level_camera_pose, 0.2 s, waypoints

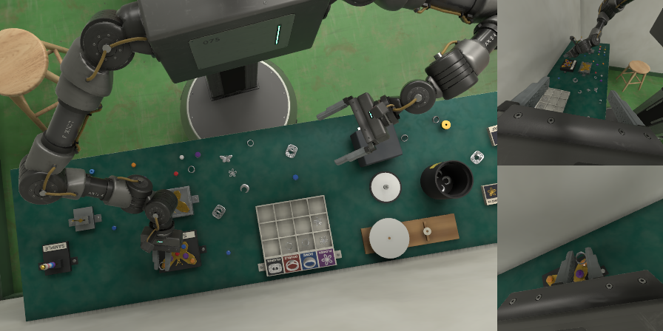R -254 1266 -160, -9 56 -82, -99 0 11, 21. L 195 989 171, -82 44 -37, -30 22 93, 110. Base. Camera 1354, 0 99 11, 100 0 0
R436816210491556418401500511021 L549747293418544463470522593110 B500500500

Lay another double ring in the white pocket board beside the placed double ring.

R450816214506556418400500493017
